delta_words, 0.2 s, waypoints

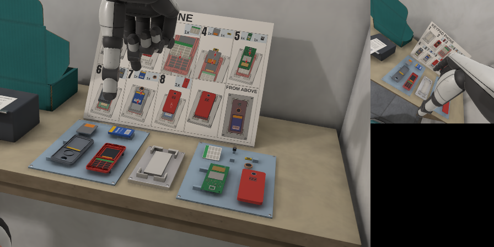R -78 265 747, 0 100 0, 17 0 99, 97, tips 21 -16 175, 22 143 178, 9 62 105, -14 57 94, -30 55 85. Base. Camera 486, 4 42 91, 100 -10 0

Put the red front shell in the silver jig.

R right 1 down 16 open 1t500500500i500505498m500500500r500500500l500500501
